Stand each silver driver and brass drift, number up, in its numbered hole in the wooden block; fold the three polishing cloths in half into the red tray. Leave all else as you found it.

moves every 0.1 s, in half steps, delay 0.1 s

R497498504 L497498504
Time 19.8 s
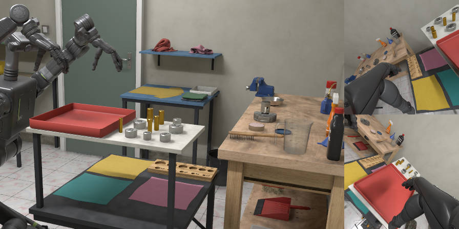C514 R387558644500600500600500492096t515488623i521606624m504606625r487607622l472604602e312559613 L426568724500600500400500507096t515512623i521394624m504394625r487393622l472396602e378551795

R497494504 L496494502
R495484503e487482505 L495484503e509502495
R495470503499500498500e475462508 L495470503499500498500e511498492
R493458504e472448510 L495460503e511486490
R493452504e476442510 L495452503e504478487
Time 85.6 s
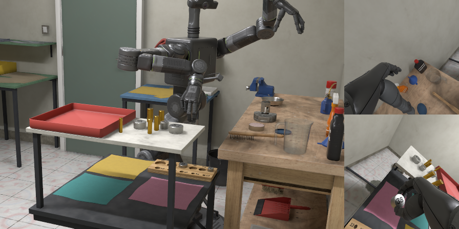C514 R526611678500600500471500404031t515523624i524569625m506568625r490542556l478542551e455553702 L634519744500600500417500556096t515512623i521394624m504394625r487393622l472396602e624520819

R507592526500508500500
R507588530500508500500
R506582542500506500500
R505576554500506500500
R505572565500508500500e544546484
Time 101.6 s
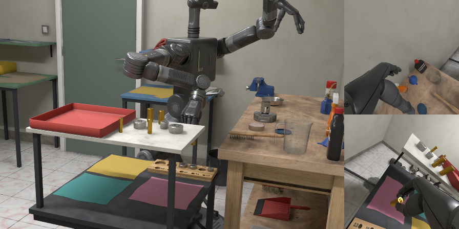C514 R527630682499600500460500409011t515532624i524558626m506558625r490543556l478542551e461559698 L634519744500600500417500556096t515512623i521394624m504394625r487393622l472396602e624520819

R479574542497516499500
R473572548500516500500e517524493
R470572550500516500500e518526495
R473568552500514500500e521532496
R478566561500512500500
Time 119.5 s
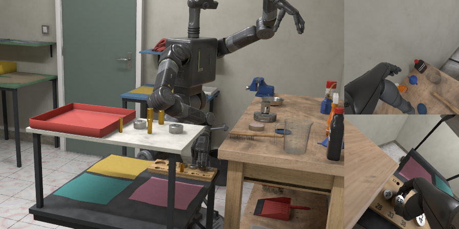C514 R541677714500600500474500403026t515525624i525565626m507566625r490543556l478542551e490596699 L634519744500600500417500556096t515512623i521394624m504394625r487393622l472396602e624520819

R499502503
hold
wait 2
R499498503t500507499i499496499m500497499
Rt501500500i500499500m500499500
Rt500499500i500501500m500501500
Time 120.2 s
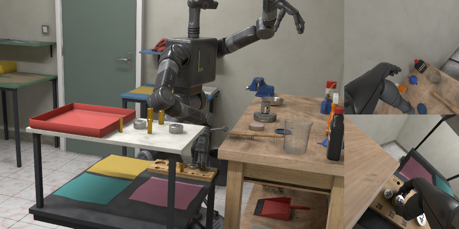C514 R541678714500600500474500403026t515524624i525565626m507566625r490543556l478542551e490596699 L634519744500600500417500556096t515512623i521394624m504394625r487393622l472396602e624520819

Rt500499500i500502500m500502500
Rt500499500i500503500m500503500
Rt500498500i500503500m500503500
Rt500496500i500507500m500506500r500499502l500499501
Rt500497500i499506500r500498506l501498505
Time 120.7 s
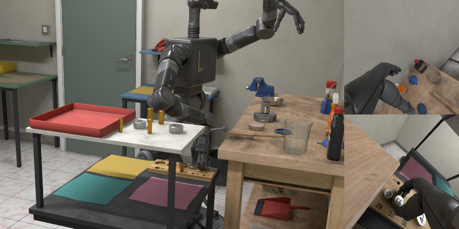C514 R541678714500600500474500403032t515522625i525569626m507569625r490543556l478542551e490596699 L634519744500600500417500556096t515512623i521394624m504394625r487393622l472396602e624520819

Rr500498504l500498504
Rr500499507l501498506
Rr500499505
Rr500499505l501499504
Rr500500502
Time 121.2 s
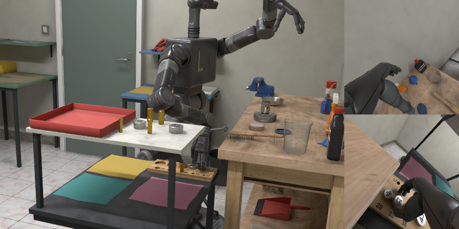C514 R541678714500600500474500403040t515519625i524575626m507574625r490541562l478539557e490596699 L634519744500600500417500556096t515512623i521394624m504394625r487393622l472396602e624520819

Rr500500501l500500501
hold
hold
R499484503
R499468503
R500448500
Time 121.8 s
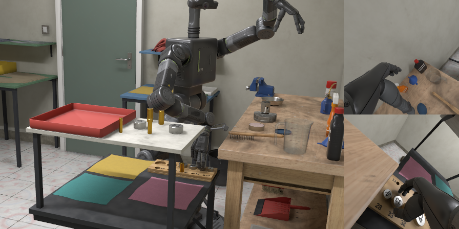C514 R541676714500600500474500404040t515519625i524575626m507574625r490540566l478539559e490596699 L634519744500600501417500556096t515512623i521394624m504394625r487393622l472396602e624520819

R497438495
R490432481
R481432463
R474436446
R468442435t500503500i500498500m500498500
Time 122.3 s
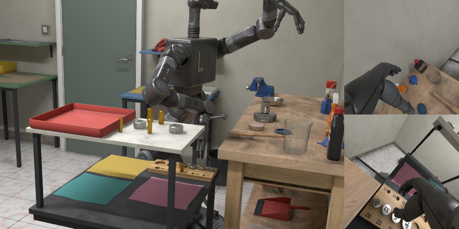C514 R539662710500600500474500404040t515519625i524575626m507574625r490540566l478539559e484587695 L634519744500600500417500556096t515512623i521394624m504394625r487393622l472396602e624520819

R468438435t500505499i500496499
R470430443t500503500i500497500
R473422449t500503500i500498500m500498500
R473418449t500508499i500496500m500496499r500500498l501501498
R474418450t499503500m500496500r500500501l501500500
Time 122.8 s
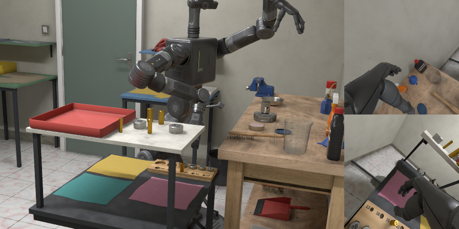C514 R530643692500600500474500403033t516523624i524571626m507571625r490540566l478539559e469568695 L634519744500600500417500556096t515512623i521394624m504394625r487393622l472396602e624520819

R474418455500502500500t500504499m500498499r501500500
R480412461t500499501m500499501r500500501
R485410467t500503500i500498500m500498500
R489406474t501509498i499495499m499495499r500500497l500501498
R492404480t500499500i500500501m500499500r500500501l500501500
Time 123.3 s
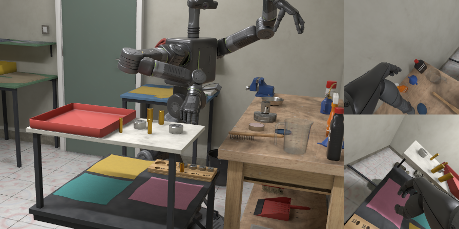C514 R525620681500600500473500404024t515528624i524567625m507567625r490540566l479539559e456554701 L634519744500600500417500556096t515512623i521394624m504394625r487393622l472396602e624520819

R493402483i500502500r500500501l500500501
R493402481500502500500
R490406481i500501500
R484412474m500501500
R470428464e480496517
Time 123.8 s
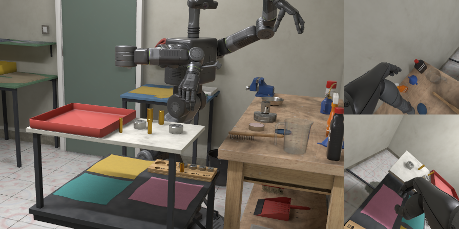C514 R523596675500600500472500404025t515527624i524568625m507567625r490540566l479539560e451550705 L634519744500600500417500556096t515512623i521394624m504394625r487393622l472396602e624520819

R456442451498498501500e471492526
R445456443e463490533
R437464436498498501500
R440474432500498500500
R443480426500498500500
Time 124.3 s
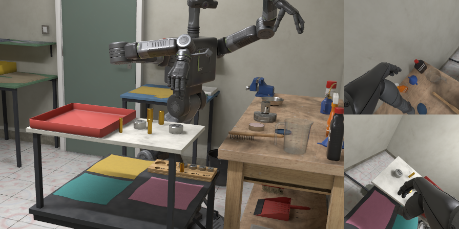C514 R510583660500600500474500403026t515527624i524567626m507567625r490540566l479539560e444548711 L634519744500600500417500556096t515512623i521394624m504394625r487393622l472396602e624519819

R450488422
R453494419498498501500
R454498416
R454498416e511510487
R456498415497498499500
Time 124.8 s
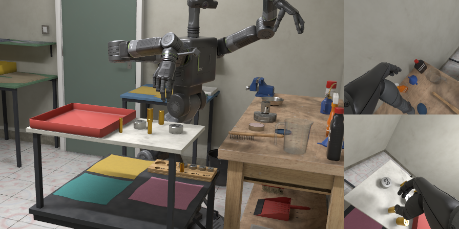C514 R498581641500600501476501403026t515527624i524567626m507567625r490540566l479539560e443546713 L634519744500600500417500556096t515512623i521394624m504394625r487393622l472396602e624520819

R456500417
R456500417
R458502420
R468510435
R479518455498498501500
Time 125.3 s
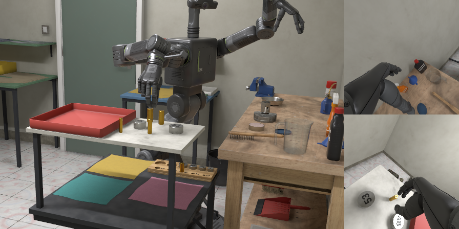C514 R485582616501600501476501403026t515527624i524567626m507567625r490540566l479539560e449550707 L634519744500600500417500556096t515512623i521394624m504394625r487393622l472396602e624520819

R490524476
R497526495498500501500
R501516502
R500504504
hold
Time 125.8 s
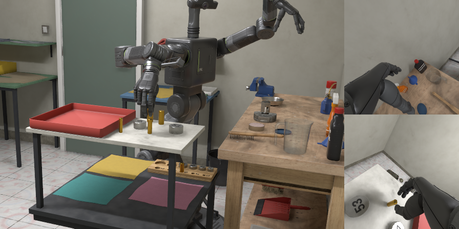C514 R483588611500600500477500403026t515527624i524567626m507567625r490540566l479539560e451551705 L634519744500600500417500556096t515512623i521394624m504394625r487393622l472396602e624520819

hold
R501504502i500499500m500499500
R501512502
R501520502
R502526504
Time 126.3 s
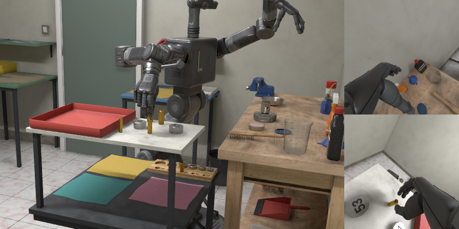C514 R483590611500600500477500403025t515526624i523567626m507567625r490540566l479539560e451550705 L634519744500600500417500556096t515512623i521394624m504394625r487393622l472396602e624520819

R504524503
R501516502
R501506502
hold
hold
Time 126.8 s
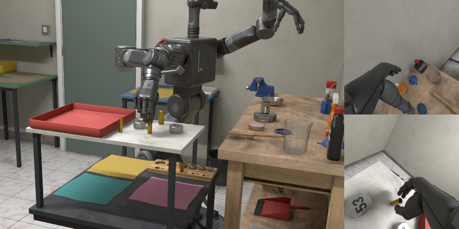C514 R483595611500600500477500403025t515526624i523567626m507567625r490540566l479539560e451550705 L634519744500600500417500556096t515512623i521394624m504394625r487393622l472396602e624520819

Rt500505500i500494500m500495500
hold
Ri500494500m500495500
Rt500504500i500494500m500495500
Rt500504500i500494500m500495500
Rt500504500i500494500m500495500
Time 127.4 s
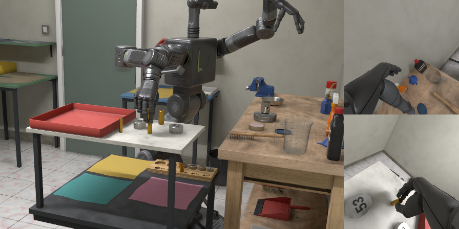C514 R483595611500600500477500403012t515532624i524558626m507560625r490540566l479539560e451550705 L634519744500600500417500556096t515512623i521394624m504394625r487393622l472396602e624520819

Rt500499500i500495500m500499500
Rt500506498i499497498m500498498r500500499l500500499
Rt501512496i499495497m499496497r500500497l500500498
Rt501515495m499495497l501500497
Rt501511497m500496498r500500497
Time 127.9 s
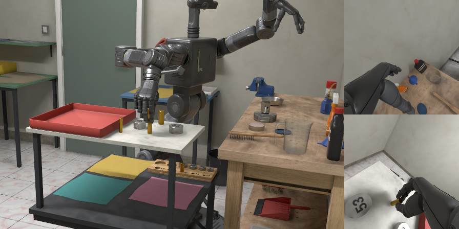C514 R483595611500600500477500403008t515533624i524555625m506558625r490540564l479539558e451550705 L634519744500600500417500556096t515512623i521394624m504394625r487393622l472396602e624520819

Rt501509498r500500497l501501497
Rr500500497
Rr500500497l500500498
Rm499495498r500500497l500500498
R499490503
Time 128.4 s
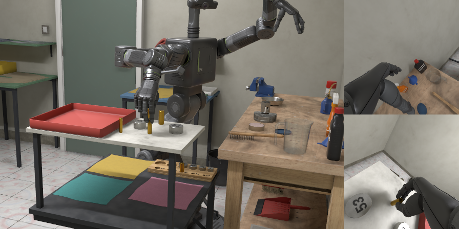C514 R483595611500600500477500403008t515534624i524555625m507558625r490540560l479539555e451550705 L634519744500600500417500556096t515512623i521394624m504394625r487393622l472396602e624520819

R499476503t501509497r500501497l500501498
R502456504
R502440504
R505428509t501509497r500501499l500501499
R509424518t501511497m500494498
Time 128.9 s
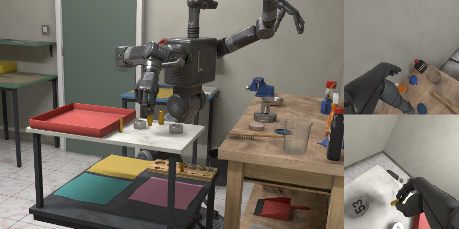C514 R483587611500600500477500403007t515534624i524555625m506558625r490541557l479540552e452551705 L634519744500600500417500556096t515512623i521394624m504394625r487393622l472396602e624520819

R521438536t501512496i498494498m500493497r499501499l500501499
R532460558t501513496r499501499e482498514
R540480576e472498524
R545490587r500501499
R547494590
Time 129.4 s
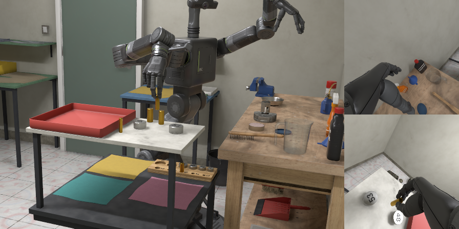C514 R490575624500600499477499403007t515535624i524555625m506558625r490542556l478542551e449550707 L634519744500600501417500556096t515512623i521394624m504394625r487393622l472396602e624520819

R547496590
R549496589
R550496591
R551498589
R553502588e503504496
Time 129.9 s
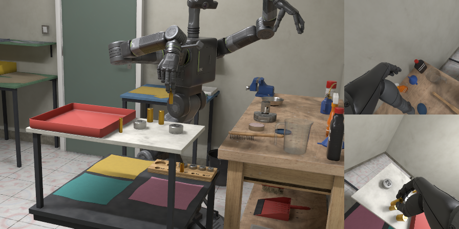C514 R503574647500600499477499403007t515535624i524555625m506558625r490543556l478542551e444548712 L634519744500600501417500556096t515512623i521394624m504394625r487393622l472396602e624520819

R557508583e511508487
R561516579e518512479
R565526572
R565532568
R553544558
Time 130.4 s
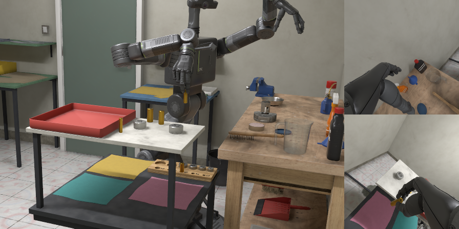C514 R518579667500600499477499403007t515535624i524555625m506558625r490543556l478542551e448550708 L634519744500600500417500556096t515512623i521394624m504394625r487393622l472396602e624520819

R537560546502502499500
R522576534502504499500
R511588526500504500500
R506594520500504500500
R505594518500504500500
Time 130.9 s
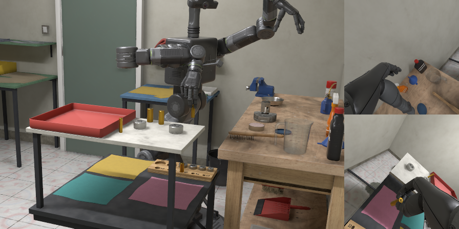C514 R525598676500600500474499403007t515535624i524555625m506558625r490543556l478542551e453551704 L634519744500600500417500556096t515512623i521394624m504394625r487393622l472396602e624520819

R506594520500504500500
R506594520500506500500
R507594519500506500500
R506594520500506500500
R503592523500506500500
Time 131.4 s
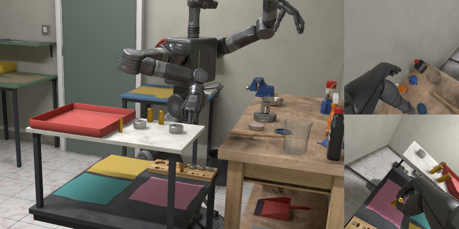C514 R527624681499600500470500405007t515535624i524555625m506558625r490543556l478542551e458555700 L634519744500600500417500556096t515512623i521394624m504394625r487393622l472396602e624520819

R502588530499506498500
R504588538499508498500t500512496
R504586543500510500500
R505582549500508500500
R508578554500506500500e545554490
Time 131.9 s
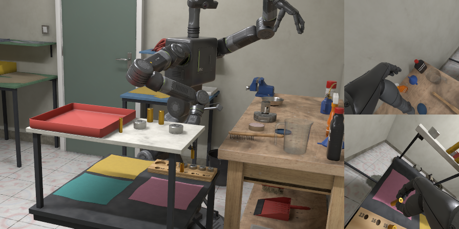C514 R527648689500600500463500407007t515535624i524555625m506558625r490543556l478542551e467566696 L634519744500600500417500556096t515512623i521394624m504394625r487393622l472396602e624520819

R511570555500506500500
R512556548
R506544537
R505534522
R501522511
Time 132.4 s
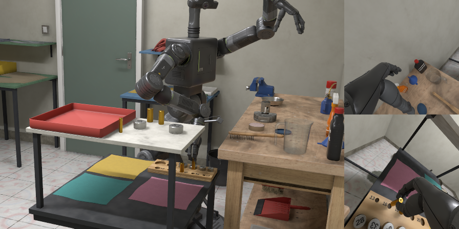C514 R530664701500600500460500408007t515535624i524555625m506558625r490543556l478542551e477580695 L634519744500600500417500556096t515512623i521394624m504394625r487393622l472396602e624520819

R500510504
hold
R501496502
hold
R501498502
R500502504496500502500
R500504504
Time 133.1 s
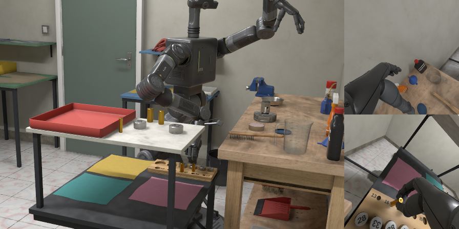C514 R530667701500600500460500408007t515535624i524555625m506558625r490543556l478542551e479582695 L634519744500600500417500556096t515512623i521394624m504394625r487393622l472396602e624520819

R500504504495500503500
R499502503
hold
hold
hold
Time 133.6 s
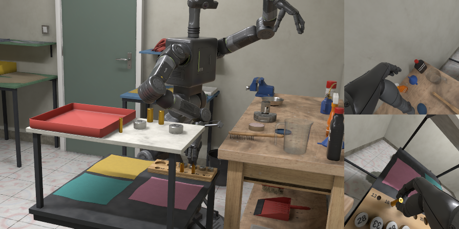C514 R530668702498600497460496408007t515535624i524555625m506558625r490543556l478542551e480585696 L634519744500600500417500556096t515512623i521394624m504394625r487393622l472396602e624520819

R502498504
R502500504
R501502502
R499502503
R499504503
R499504503
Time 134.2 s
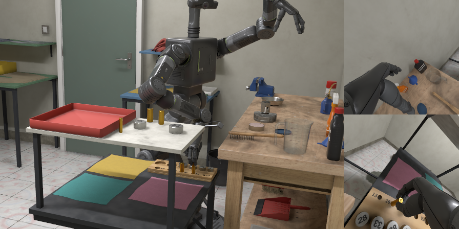C514 R530669702498600497460497408007t515535624i524555625m506558625r490543556l478542551e481585696 L634519744500600500417500556096t515512623i521394624m504394625r487393622l472396602e624520819

R499504503
R499502503
R499504503
R499504503
hold
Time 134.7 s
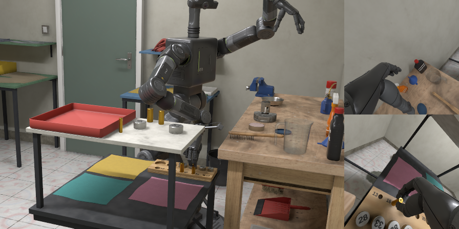C514 R530671702498600497460497408007t515535624i524555625m506558625r490543556l478542551e481586696 L634519744500600500417500556096t515512623i521394624m504394625r487393622l472396602e624520819

hold
hold
Rt499506498i499497499m500496499
Rt500501500i500499500m500499500
Rt500499500i500501500m500501500
Rt500499500i500502500m500502500
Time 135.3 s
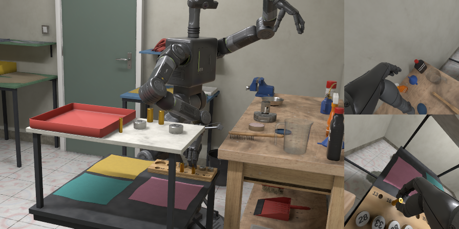C514 R530672702498600497460496408009t515533624i524556626m506559626r490543556l478542551e481586696 L634519744500600500417500556096t515512623i521394624m504394625r487393622l472396602e624520819

Rt500498500i500503500m500502500
Rt500498500i500503500m500503500
Rt500494500i500509500m500506500r500499504l500499503
Rt500496500
Rr500498507l501498506
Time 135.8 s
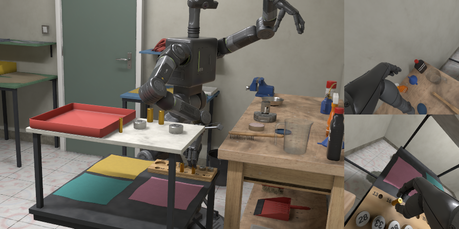C514 R530672702498600497460496408019t515529624i524562625m506564626r490542558l478541552e481586696 L634519744500600500417500556096t515512623i521394624m504394625r487393622l472396602e624520819

hold
Rr500500504l500500503
Rr500500502l500500502
Rr500500502l500500502
hold
Rr500500502
R501490502
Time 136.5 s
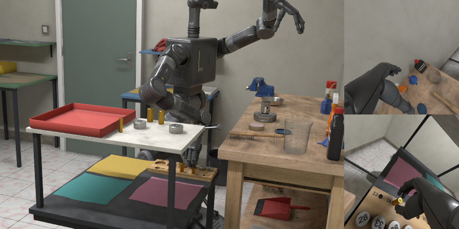C514 R530672702498600497460496408024t515527624i524566626m506567626r490541565l478539559e481586696 L634519744500600500417500556096t515512623i521394624m504394625r487393622l472396602e624520819

R501478502
R499460498
R496446493
R493434481
R489428465
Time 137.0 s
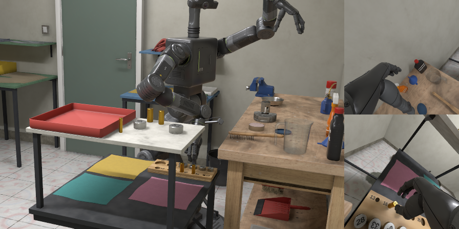C514 R530663700498600497460496408024t515527624i524566626m506567626r490541566l478539559e479582695 L634519744500600500417500556096t515512623i521394624m504394625r487393622l472396602e624520819

R488424455500498500500
R488418452502496499500
R489412454502494499500m500499500
R490410460504494498500
R490408464504494498500
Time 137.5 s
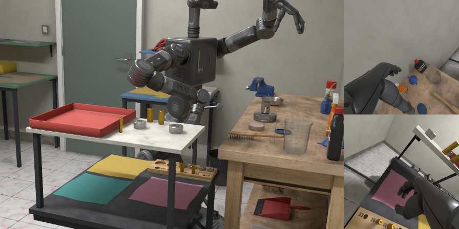C514 R527642688499600498463498407024t515527624i524566626m506566626r490541566l478539559e468567695 L634519744500600501417500556096t515512623i521394624m504394625r487393622l472396602e624520819

R492406468502494499500
R492404472500494500500
R492404475500496500500
R493404479500496500500
R494402480500496500500
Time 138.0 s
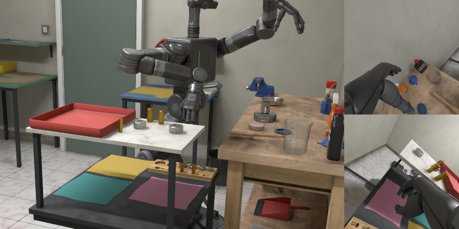C514 R525618680500600500468500405024t515527624i524566626m506566626r490541566l478539559e457554701 L634519744500600500417500556096t515512623i521394624m504394625r487393622l472396602e624520819

R493402481500496500500
R493404481500496500500
R486410478500496500500e484496513
R477420469
R463436456
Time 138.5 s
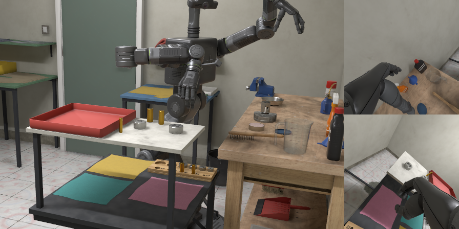C514 R522593674500600500471500404024t515527624i524566626m506566626r490541566l478539559e452551705 L634519744500600500417500556096t515512623i521394624m504394625r487393622l472396602e624520819

R449452445
R439462439
R434468438498502501500
R431476437e471492531
R431486437e473494530
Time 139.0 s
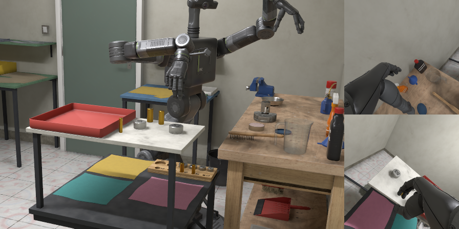C514 R508582658500600500471500404024t515527624i524566626m506566626r490541566l478539559e444547712 L634519744500600500417500556096t515512623i521394624m504394625r487393622l472396602e624520819

R429492438e481494524
R427496439498502501500e483496520
R426496437
R426498437
R427498439
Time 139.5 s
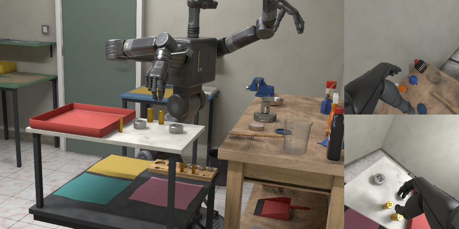C514 R489581641500600500470500405024t515527624i524566626m506566626r490541566l478539559e439546718 L634519744500600500417500556096t515512623i521394624m504394625r487393622l472396602e624520819

R427498439
R426498437500502500500
R429498438e510514485
R429498438
R429500438
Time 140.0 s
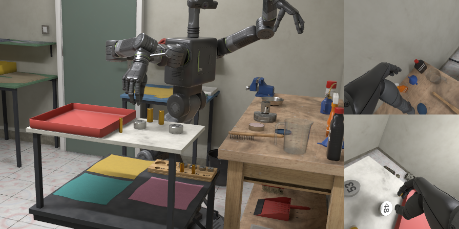C514 R469581624500600501469501405024t515527624i524566626m506566626r490541566l478539559e440546717 L634519744500600500417500556096t515512623i521394624m504394625r487393622l472396602e624520819

R440506446
R455512461
R472520476498502501500
R489526492
R498522501
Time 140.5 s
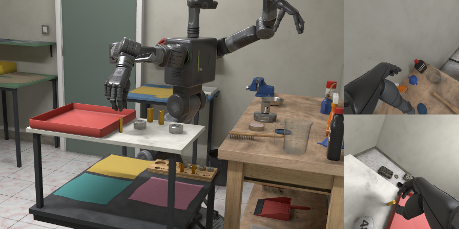C514 R457585612500600501469501405024t515527624i524566626m506566626r490541566l478539559e444548711 L634519744500600500417500556096t515512623i521394624m504394625r487393622l472396602e624520819

R501508502
R501500502
hold
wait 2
R502504504t500501500i500499500
R502512504
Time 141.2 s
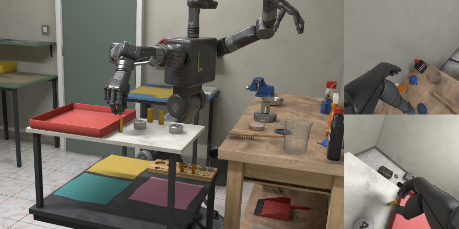C514 R456588612500600500468500405024t515527624i524566626m506566626r490541566l478539559e444548712 L634519744500600500417500556096t515512623i521394624m504394625r487393622l472396602e624520819

R501520502
R501526502
R501522502
R501516502
R501508502
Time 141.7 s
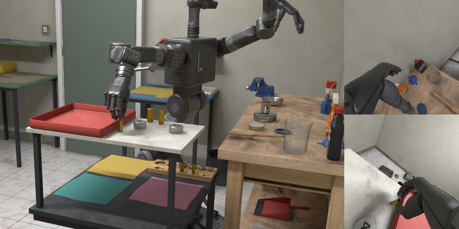C514 R456594612500600500468500405022t515528624i524565626m506566626r490541566l478539559e443548712 L634519744500600500417500556096t515512623i521394624m504394625r487393622l472396602e624520819

hold
hold
Rt500502500i500497500m500497500
Rt500504500i500495500m500494500
Rt500504500i500494500
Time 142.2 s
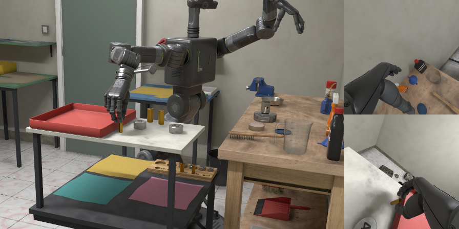C514 R456595612500600500468500405021t515529624i524565626m506565626r490541566l478539559e444548712 L634519744500600500417500556096t515512623i521394624m504394625r487393622l472396602e624520819

Rt500504500i500494500m500494500
Rt500504500i500494500m500494500
Rt500504500i500494500m500494500
Rt500504500i500494499m500494499
Rt500502499i499498499m500499499
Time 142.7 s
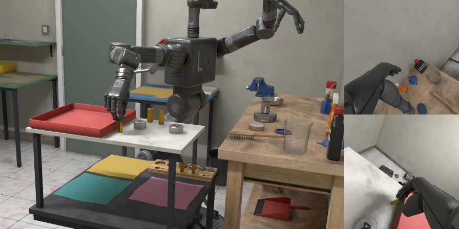C514 R456595612500600500468500405007t515534625i524556626m506555626r490541566l478539559e444548712 L634519744500600500417500556096t515512623i521394624m504394625r487393622l472396602e624520819

Rt501507497i499497498m500498498r500500498l501500499
Rt502513496i498495498m500496498r500500497l501500497
Rt502513496i498493498m500495498
Rr500500497
Ri498492497m500494497r500500497l500500498
